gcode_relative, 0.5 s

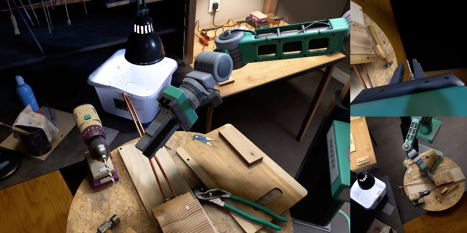R 404 -611 234, 84 -36 -39, 30 -29 91, 26. Camera 798 -423 726, -71 -22 -67, -31 95 1

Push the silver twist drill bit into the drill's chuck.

G91 G1 X-2.0 Y7.0 Z3.8
